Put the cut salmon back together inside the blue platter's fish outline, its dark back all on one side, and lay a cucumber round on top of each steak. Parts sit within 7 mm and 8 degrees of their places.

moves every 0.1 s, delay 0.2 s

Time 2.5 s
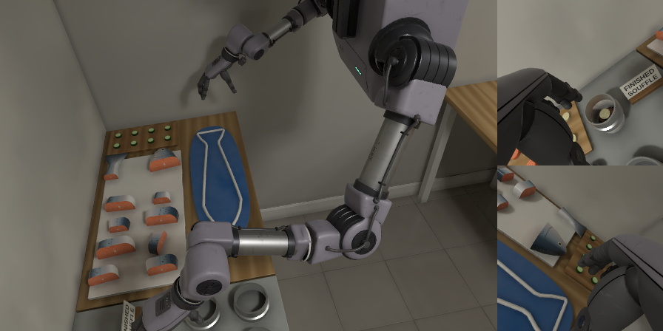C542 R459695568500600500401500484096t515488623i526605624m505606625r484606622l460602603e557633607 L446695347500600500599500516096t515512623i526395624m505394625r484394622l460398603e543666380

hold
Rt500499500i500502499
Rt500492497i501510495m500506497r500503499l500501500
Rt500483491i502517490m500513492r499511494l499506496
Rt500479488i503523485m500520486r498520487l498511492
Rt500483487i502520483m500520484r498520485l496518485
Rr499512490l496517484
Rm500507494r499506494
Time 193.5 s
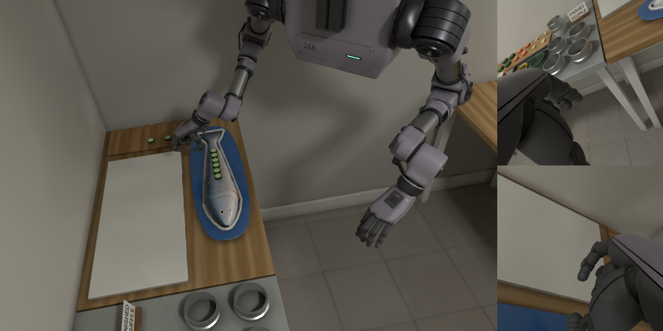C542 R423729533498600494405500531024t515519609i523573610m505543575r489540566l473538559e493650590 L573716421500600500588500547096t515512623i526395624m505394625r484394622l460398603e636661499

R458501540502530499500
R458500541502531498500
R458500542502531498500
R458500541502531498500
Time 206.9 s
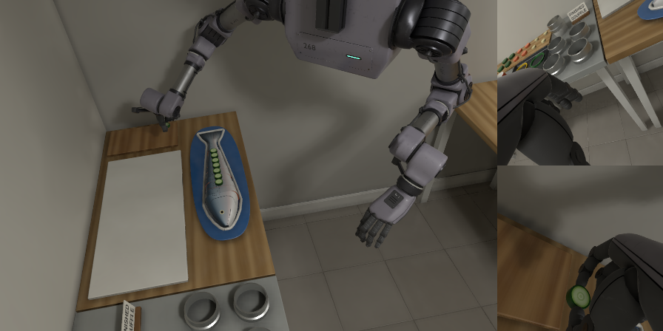C542 R407729563499600501497499600013t515526608i522563609m505544568r488541561l473538556e466644584 L573716421500600500588500547096t515512623i526395624m505394625r484394622l460398603e636661500

R531500452499465502500
R530500453499465502500
R531500453499464502500
R530500453499464502500
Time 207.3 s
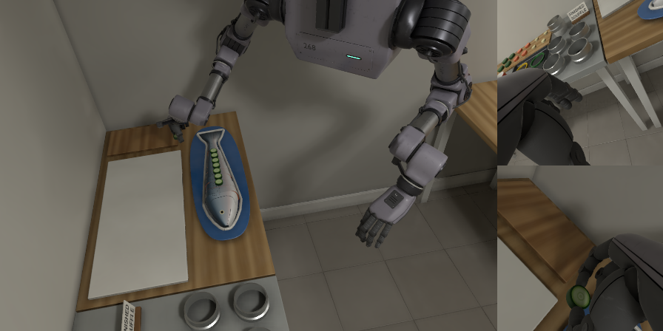C542 R420729543497600499448499586013t515526608i522563609m505544568r488541561l473538556e488657582 L573716421500600500588500547096t515512623i526395624m505394625r484394622l460398603e636661500

R530500453499464501500
R531500453499464501500
R531501453498464501500
R531501452498464501500
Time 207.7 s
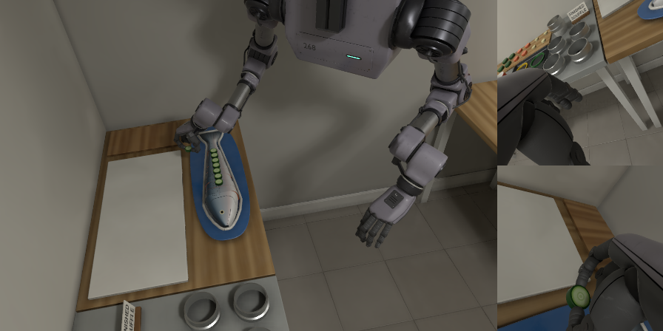C542 R433728523496600497413498549013t515526608i522563609m505544568r488541561l473538556e510666575 L573716421500600500588500547096t515512623i526395624m505394625r484394622l460398603e636661500

R530501452497464501500
R530501452497464500500
R530501453498464500500
R528500455498466500500
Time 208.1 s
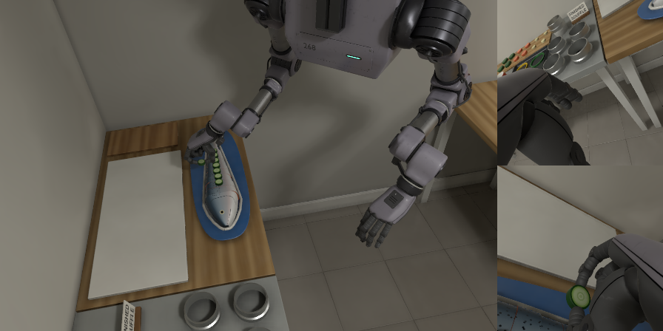C542 R446728503498600493400498500013t515526608i522563609m505544568r488541561l473538556e528669566 L573716421500600500588500547096t515512623i526395624m505394625r484394622l460398603e636661500

R522500464498473500500
R515500475498481500500
R508501486498489500500
R504501494
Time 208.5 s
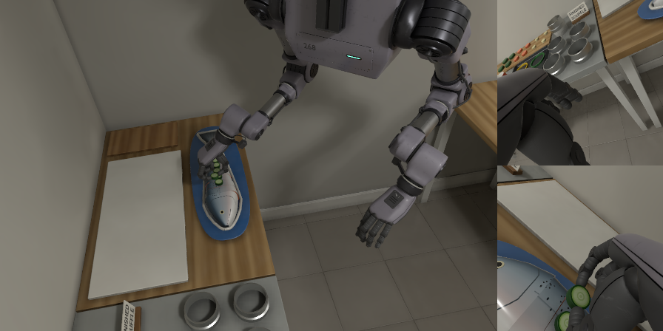C542 R457728487501600491409497458013t515526608i522563609m505544568r488541561l473538556e537670557 L573716421500600500588500547096t515512623i526395624m505394625r484394622l460398603e636661500

hold
R500500500500500499500
hold
R500500499
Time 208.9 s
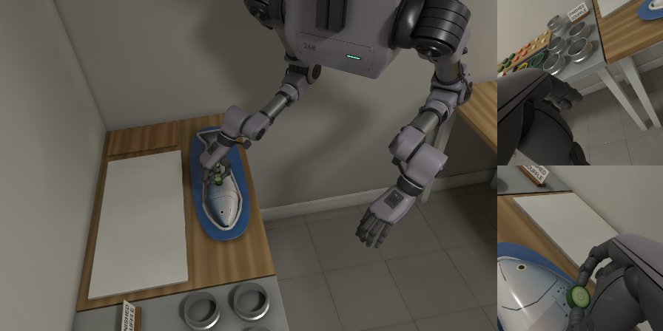C542 R458728485502599490412497452013t515526608i522563609m505544568r488541561l473538556e537670557 L573716421500600500588500547096t515512623i526395624m505394625r484394622l460398603e636661500

R501501500
R501504500
R500509501
R500516501
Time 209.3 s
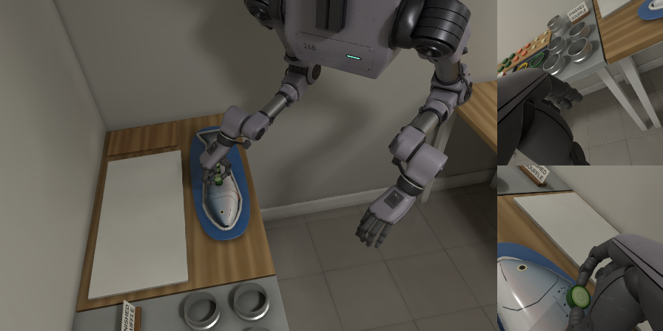C542 R458729485502599490412497452013t515526608i522563609m505544568r488541561l473538556e537670556 L573716421500600500588500547096t515512623i526395624m505394625r484394622l460398603e636661500

R500520501
R501517500
R500512500i500498500l500500499
R500507500i500499500l500500499
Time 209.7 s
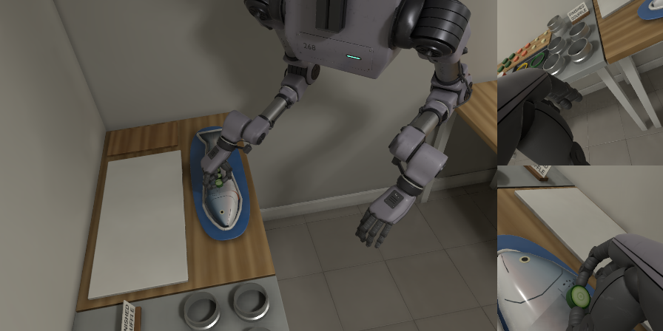C542 R459735485502600490412497452013t515526608i522563609m505544568r488541561l473538556e536671556 L573716421500600500588500547096t515512623i526395624m505394625r484394622l460398603e636661500

Rt500499500i500500499l500500501
R500501500i500501499l500500501
Rt500498500
Ri500501500
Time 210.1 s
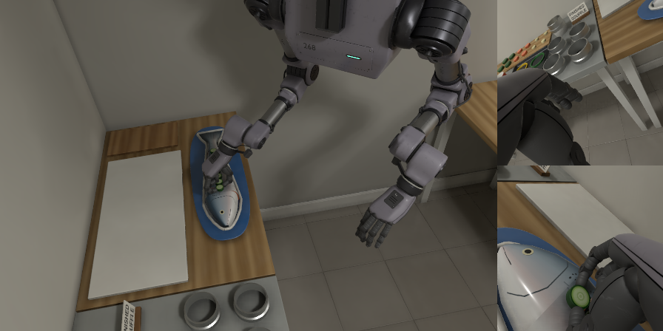C542 R459738485502599490412497452014t515525608i522564609m505544568r488541561l473538556e536671556 L573716421500600500588500547096t515512623i526395624m505394625r484394622l460398603e636661500

Rt500497500i500503500
Rt500494501i501508500m500500502r500500502l500500501
Rt500496500m500499504r500499503l500499502
Rm500499505r500499504l500499503
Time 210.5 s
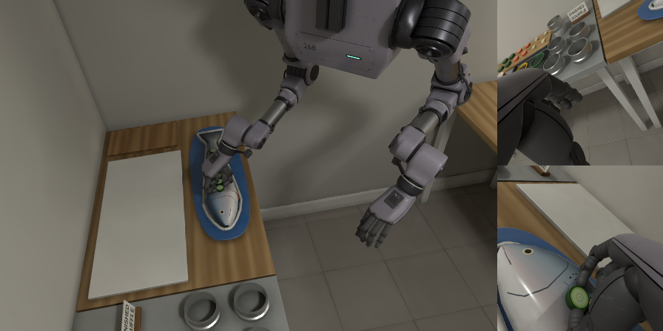C542 R459738485502599490412497452018t515522608i523567609m505544568r488541561l473538556e536671556 L573716421500600500588500547096t515512623i526395624m505394625r484394622l460398603e636661500

Rt500501500
Rm500500502r500500502
R500499500
R500493500
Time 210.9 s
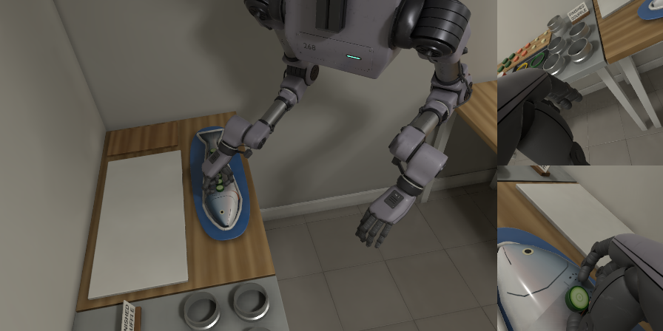C542 R459738485502600490412497452023t515519608i523573609m505543573r489540565l473537559e536671556 L573716421500600500588500547096t515512623i526395624m505394625r484394622l460398603e636661500

R500486500
R500480501
R497477501500499500500
R489481503500494500500
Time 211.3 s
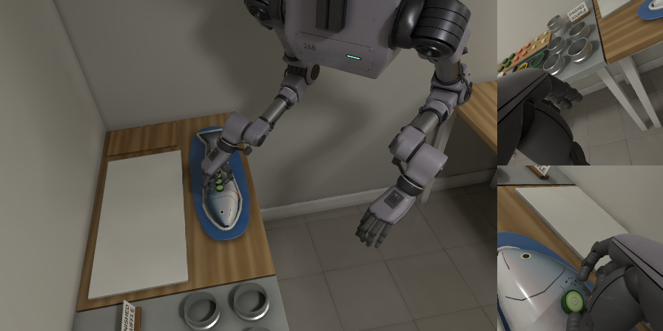C542 R458733485502600490412497452023t515520609i523573609m505543574r489540566l473537559e537670557 L573716421500600500588500547096t515512623i526395624m505394625r484394622l460398603e636661500

R478486505501488500500
R464487509502481501500
R453486511502476501500t500498500i500502500
R447485513503473502500t500495500i500505501
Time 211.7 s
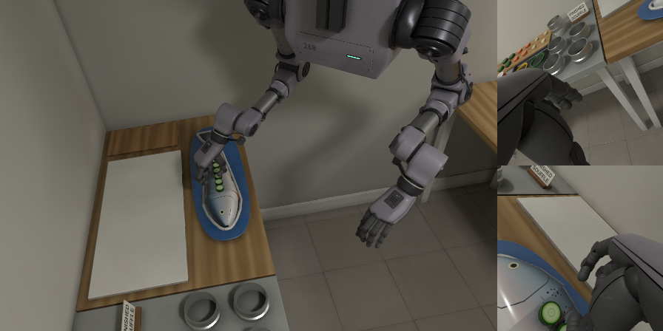C542 R450726487503600492421497439023t515520609i523573609m505543574r489540566l473537559e521669567 L573716421500600500588500547096t515512623i526395624m505394625r484394622l460398603e636661499

R448486513503472502500t500492505i501508506
R449486513502472501500t500490510i501510510
R447485514502472501500t500489513i501511513
R452486512501475502500t500490510i500506509
